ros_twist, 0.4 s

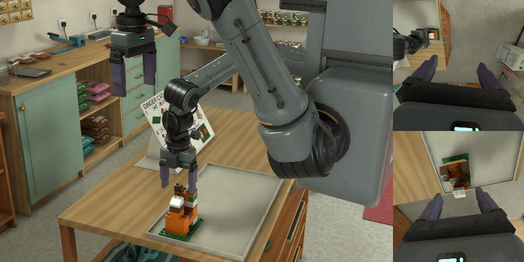R 474 13 164, 0 0 -100, -99 -14 0, 78. L 440 230 533, 0 0 -100, 0 100 0, 94. Base. Camera -202 997 831, 49 -78 -38, -85 -53 0

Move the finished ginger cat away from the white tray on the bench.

right_twist: {linear: {x: -0.002, y: -0.001, z: -0.028}, angular: {x: 0.00, y: 0.00, z: 0.00}}
right_gripper: {position: 0.078}
left_twist: {linear: {x: 0.000, y: 0.000, z: 0.000}, angular: {x: 0.00, y: 0.00, z: 0.00}}
left_gripper: {position: 0.094}
cmd_vel: {linear: {x: 0.000, y: 0.000}, angular: {z: 0.000}}
